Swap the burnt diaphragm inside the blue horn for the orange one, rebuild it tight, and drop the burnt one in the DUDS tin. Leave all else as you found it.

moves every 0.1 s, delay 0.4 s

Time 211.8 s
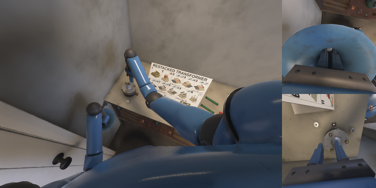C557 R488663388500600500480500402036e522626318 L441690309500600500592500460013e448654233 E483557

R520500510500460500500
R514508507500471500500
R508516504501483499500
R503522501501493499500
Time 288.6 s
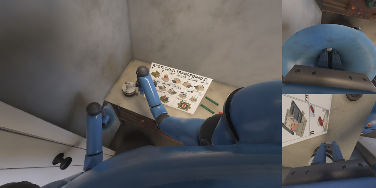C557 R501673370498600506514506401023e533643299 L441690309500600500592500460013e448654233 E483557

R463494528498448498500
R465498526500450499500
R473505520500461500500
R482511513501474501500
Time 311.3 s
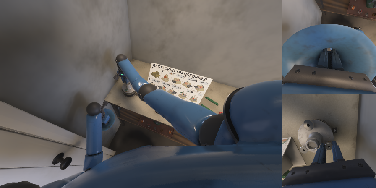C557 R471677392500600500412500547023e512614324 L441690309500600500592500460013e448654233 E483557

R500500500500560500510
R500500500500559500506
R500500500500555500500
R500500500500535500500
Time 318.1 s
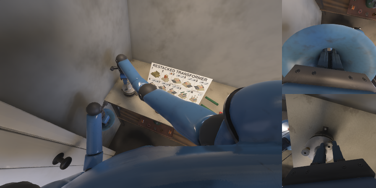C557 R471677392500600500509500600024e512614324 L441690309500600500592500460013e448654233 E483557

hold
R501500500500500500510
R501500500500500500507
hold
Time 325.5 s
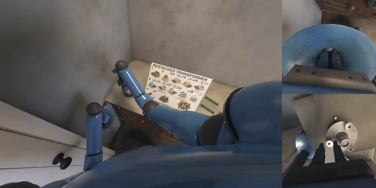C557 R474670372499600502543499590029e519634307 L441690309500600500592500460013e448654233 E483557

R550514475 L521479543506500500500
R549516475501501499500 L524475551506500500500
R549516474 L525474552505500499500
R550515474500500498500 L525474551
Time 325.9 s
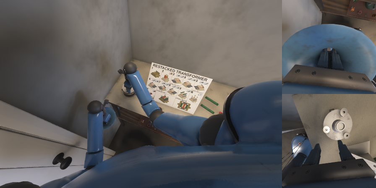C557 R487667366493599512543492590061e529643297 L443688313500600501592501460013e448653236 E483557

R550515474499500497500 L525473551503500499500
R549515473497500497500 L526473550502500499500
R548515473496500497500 L526474549498500500500
R540516477495500497500 L525476548495500500500
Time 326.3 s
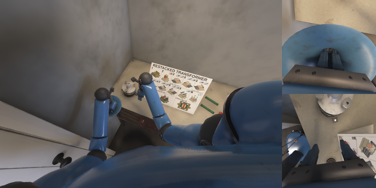C557 R508673354493599515544490589067e542651280 L453678333500600509592504460014e449650254 E483557

R529519483494500497500 L524479547493500500500
R518520489493500497500 L522485545493500501500
R508518495493500498500 L520492542496500501500
R502516498495500499500 L518497535
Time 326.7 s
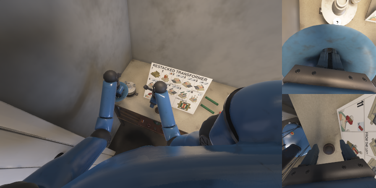C557 R530680343496599511544491590067e550653265 L464667356501600509592503460014e454639277 E483557

R500512499 L513499526
R500507499 L507500515
L503500506
hold
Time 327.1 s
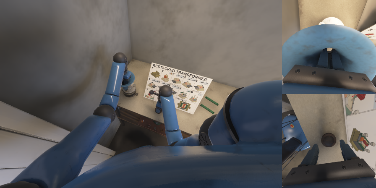C557 R538688338499600502543499590067e551654261 L474660375499600499592500460014e461618298 E483557

R500500500
hold
hold
hold
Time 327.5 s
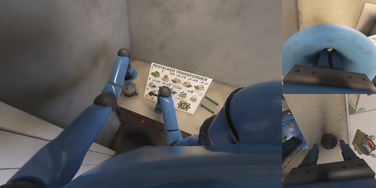C557 R538692338500600500543500590067e551654261 L478660383499600499592500460014e463608305 E483557

L499500500
hold
hold
hold
hold
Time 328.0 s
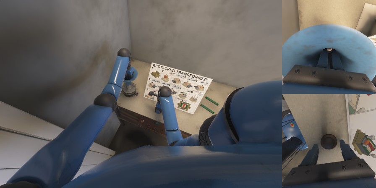C557 R539692338500600500543500590067e551654261 L478660383499600500592500460014e463608305 E483557

hold
L501503500
L501507500
L500508500
L500507500
hold
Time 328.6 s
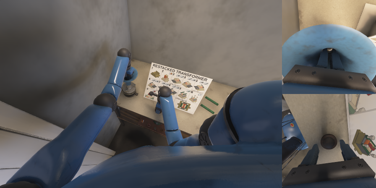C557 R539692338500600500543500590067e551654261 L478661383499600500592500460014e463608305 E483557

L500508500
hold
L499508500500500499500
hold
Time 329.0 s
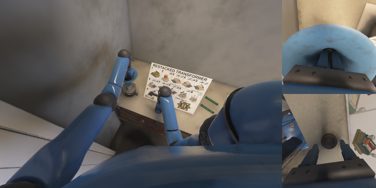C557 R538692338500600500543500590067e551654262 L478662384499600500592501460014e463607306 E483557

hold
hold
hold
hold
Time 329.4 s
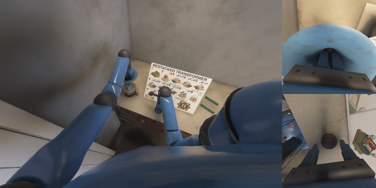C557 R538692338500600500543500590067e551654262 L478662384499600500592500460014e463607306 E483557

L500507500500525500500
L500506500500550500500
L499505501500559499500
L499501501500560499500
L498501500500560499500
L499501500500559499500
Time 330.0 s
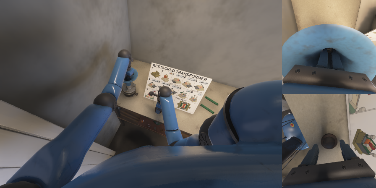C557 R538692338500600500543500590067e551654262 L478663384499600500579501439013e463607306 E483557

L499501499500559499500
R499500500 L500501499500559499500
L501501499500560499500
L502501500499560499500
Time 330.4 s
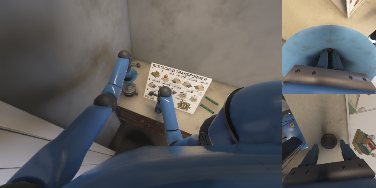C557 R538692338500600500543500590067e550654262 L477664384499600500501500400014e463608305 E483557

L502501501499559499500
L501501502499559499500
L500501502499559500500
L499501502499559500500
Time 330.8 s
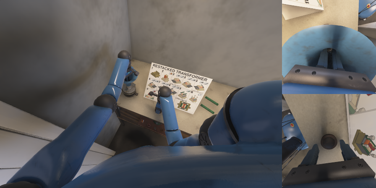C557 R538692338500600500543500590067e551654261 L478664383499600501422500437014e463609304 E483557

L498501502499559500500
L498501501499560500500
L499501499499559500500
L500501498499559500500
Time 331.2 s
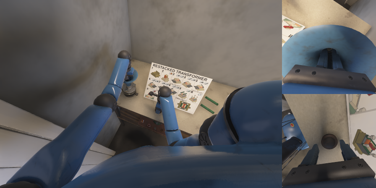C557 R538692338500600500543500590067e551654262 L478664384500600501402500521014e463608305 E483557

L501501498499559500500
L503501498499559500500
L503501499500560500500
L503501501500560500500
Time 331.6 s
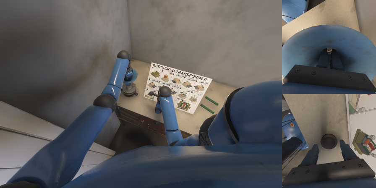C557 R538692338500600500543500590067e551654261 L477664383500600501466500594014e463609304 E483557

L502501501500559500500
L501501502500559500500
L501501501500559500500
L500501500500555500500
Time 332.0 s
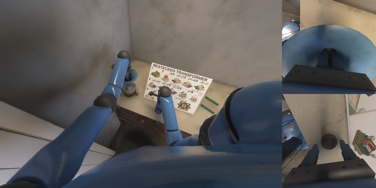C557 R539692338500600500543500590067e551654261 L478664383500600500543500590014e463609305 E483557

L500501499500535500500
hold
hold
hold
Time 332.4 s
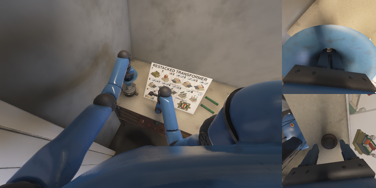C557 R538692338500600500543500590067e551654262 L478664384500600500597500524014e463608306 E483557

hold
L501500500500500500500
L501500500500500500493
hold
L500500500500495500500
L500500500500475500500
L500499500500453500500
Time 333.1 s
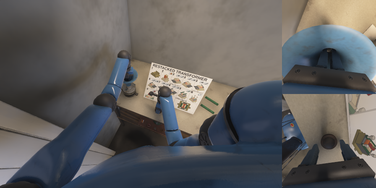C557 R538692338500600500543500590067e551654261 L478664383500600500600500503014e463608305 E483557

L500499500500443500500
L500499500500441500500
L500500499500440500500
L500500499500440500500
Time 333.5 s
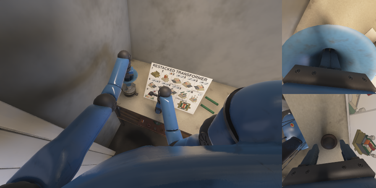C557 R538692338500600500543500590067e551654261 L478664383500600500598500519005e463608305 E483557

L500500500500441500500
L500499501500441500500
L500499500499440500500
L500499500499440500500
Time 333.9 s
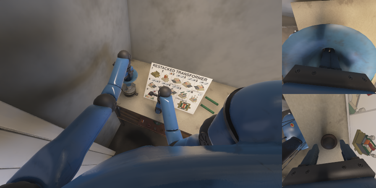C557 R538692338500600500543500590067e551654261 L478664383500600500548500588005e463609305 E483557

L500500500500441500500
L500500499500441501500
L500500499500440500500
L500499500500440500500
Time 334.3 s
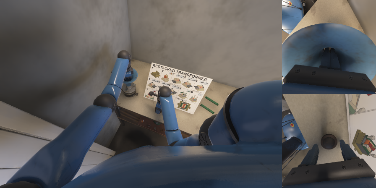C557 R538692338500600500543500590067e551654261 L478664383500600500461500592005e463608305 E483557

L499500500500441500500
L500499500500441500500
L500500499500440500500
L500500500500440500500
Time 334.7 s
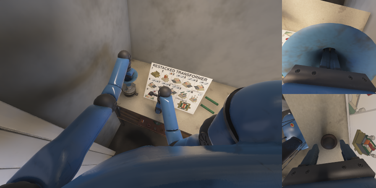C557 R538692338500600500543500590067e551654261 L478664383500600500404500527005e463609305 E483557

L500500500500441500500
L500499500500441500500
L500500500500440500500
L500500500500440500500
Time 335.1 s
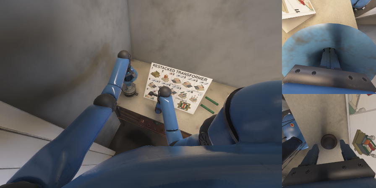C557 R538692338500600500543500590067e551654261 L478664383500600500419500441005e463609305 E483557

L500500499500441500500
L500499499500441500525
L500500500500441500500
L500500500500445500500
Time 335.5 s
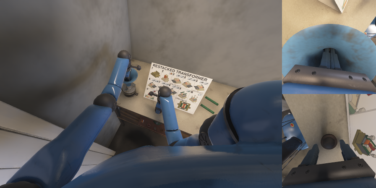C557 R538692338500600500543500590067e551654261 L478664384500600500496500400005e463608305 E483557

L500500500500465500500
hold
L500500499500498500500
hold
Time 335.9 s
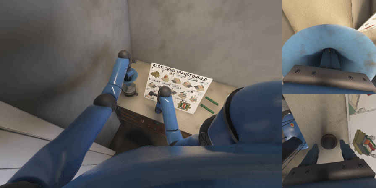C557 R538692338500600500543500590067e551654261 L478664383500600500575500434005e463608305 E483557

hold
hold
hold
hold
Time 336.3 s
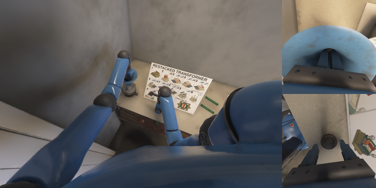C557 R538692338500600500543500590067e551654261 L478664384500600500592500460013e463608305 E483557

L500500499500525500500
L500500499500550500500
L499500499500559500500
L499500499500560500500
L499500500500560500500
L499500500500559500500
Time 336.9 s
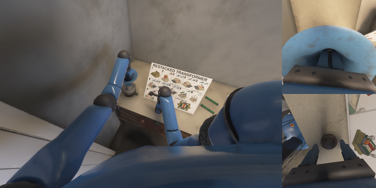C557 R538692338500600500543500590067e551654261 L478664383500600500579500439014e463608305 E483557

L499500500500559500500
L499500501500559500500
L499500501500559500500
L499500501500559500500
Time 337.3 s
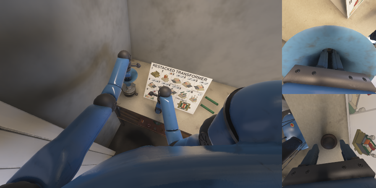C557 R538692338500600500543500590067e551654261 L478664383500600500501500400014e463608305 E483557

L499500501500559500500
L499500502500559499500
L499500502500559499500
L500500502500559499500
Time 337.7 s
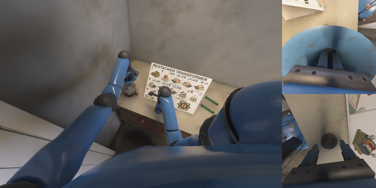C557 R538692338500600500543500590067e551654262 L478664383500600500422500437014e463608305 E483557

L500500502500560499500
L501500502500560499500
L501500502500559499500
L501500501500559499500
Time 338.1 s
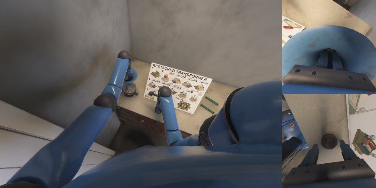C557 R538692338500600500543500590067e551654262 L478664383500600500402500521014e463609305 E483557

L501500501499559499500
L501500501499559499500
L501500501499560499500
L501500500499560500500
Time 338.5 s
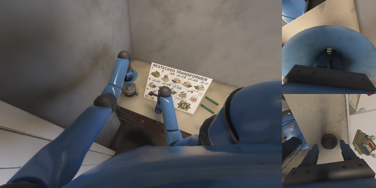C557 R538692338500600500543500590067e551654262 L478664383500600500456499590014e463609305 E483557

L501500500499559500500
L501500500499559500493
L501500499499559500500
L501500499499555500500
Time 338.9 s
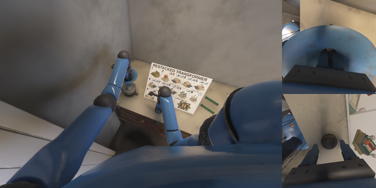C557 R538692338500600500543500590067e551654261 L478664384500600501553500585014e463609305 E483557

L500500499499534500500
L500499500500508500500
L500499500500477500500
L500500499500453500500
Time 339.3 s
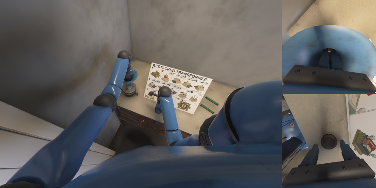C557 R538692338500600500543500590067e551654261 L478664383500600500597500523004e463609305 E483557

L500500500500443500500
L500500500500441500500
L500499500500441500500
L500500499500441500500
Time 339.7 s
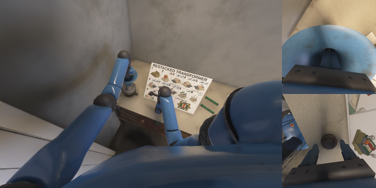C557 R538692338500600500543500590067e551654261 L478664384500600500596500528004e463608305 E483557

L500499500500441500500
L500499500499441500500
L500499500500441500500
L500500500500440501500
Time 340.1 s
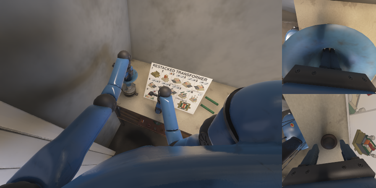C557 R538692338500600500543500590067e551654261 L478664383500600500539500592004e463609305 E483557

L500500499500441500500
L500499500500441500500
L500500500500441500500
L500499500500441500500
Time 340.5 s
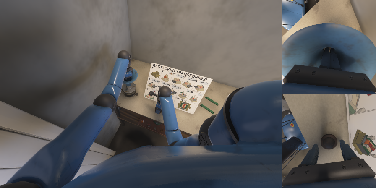C557 R538692338500600500543500590067e551654261 L478664383500600500442500582004e463609305 E483557

L500500499500441500500
L500500500500441500500
L500500500500441500500
L500500500500440500500
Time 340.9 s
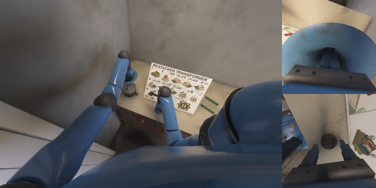C557 R538692338500600500543500590067e551654261 L478664384500600500402500518004e463608305 E483557

L500500499500440500500
L500499500500441500500
L500500500500441500500
L500500500500441500500
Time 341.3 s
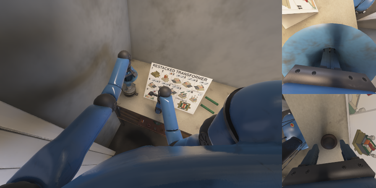C557 R538692338500600500543500590067e551654261 L478664384500600500425500434004e463608305 E483557

L500500499500441500500
L500499500500441500500
L500499500500441500500
L500500500500445500526
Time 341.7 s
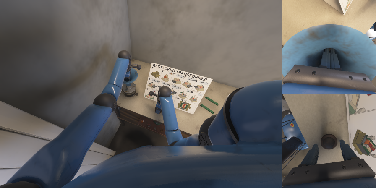C557 R538692338500600500543500590067e551654261 L478664384500600500504500400004e463608305 E483557

L500500499500464500500
L500500499500485501500
L500500500500496501500
L500500500500499500500
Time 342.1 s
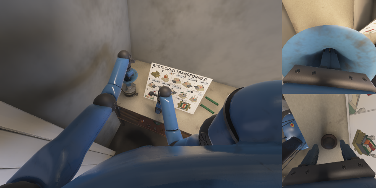C557 R538692338500600500543500590067e551654261 L478664384500600500580500440004e463608305 E483557

hold
hold
hold
hold
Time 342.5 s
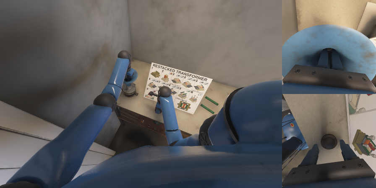C557 R538692338500600500543500590067e551654261 L478664383500600500592500460013e463608305 E483557

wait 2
L500500500500525500500
L500500500500550500500
L500500500500559500500
L500500500500560500500
L500500500500560500500
